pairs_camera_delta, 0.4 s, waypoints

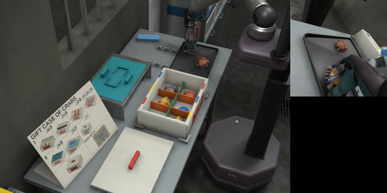R 293 -309 2385, -10 74 67, 21 67 -71, 67, tips 15 -9 124, 15 102 125, 6 43 74, -10 40 66, -21 39 60. Base. Camera 1429, 0 -73 -69

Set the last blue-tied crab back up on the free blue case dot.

position x=-1 y=-2 z=+0 grip=-1 thumb thumb_x=+0 thumb_y=+3 thumb_z=+0 index index_x=+0 index_y=-3 index_z=+0 middle middle_x=+0 middle_y=+0 middle_z=+0 ring ring_x=+0 ring_y=+0 ring_z=+0 little little_x=+0 little_y=+0 little_z=+1 | base forward=+0 left=+0 turn_left=+0.0
